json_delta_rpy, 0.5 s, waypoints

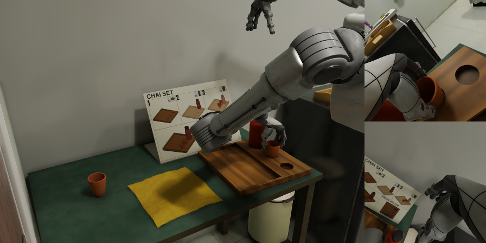R 565 13 548, 0 0 -100, 100 0 0, 104, tips 9 -10 133, 25 112 135, 7 113 135, -11 113 131. L 486 -37 74, 1 0 -100, 11 99 0, 52, tips 13 -17 134, 25 -84 135, 6 -85 135, -11 -78 131. Base. Camera -417 830 722, 82 -40 -40, -45 -89 -2

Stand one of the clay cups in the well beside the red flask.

{"right": {"position": {"x": 0.5, "y": -0.5, "z": -0.3}}, "left": {"position": {"x": -0.1, "y": 0.8, "z": 16.3}, "rotation": {"roll": 0.1, "pitch": 0.0, "yaw": 0.0}, "grip": 0.55, "thumb": {"thumb_x": -0.4, "thumb_y": 3.4, "thumb_z": 0.1}, "index": {"index_x": 0.2, "index_y": -2.4, "index_z": 0.1}, "middle": {"middle_x": -0.1, "middle_y": -2.3, "middle_z": 0.2}, "ring": {"ring_x": 0.0, "ring_y": -2.1, "ring_z": 0.0}}}
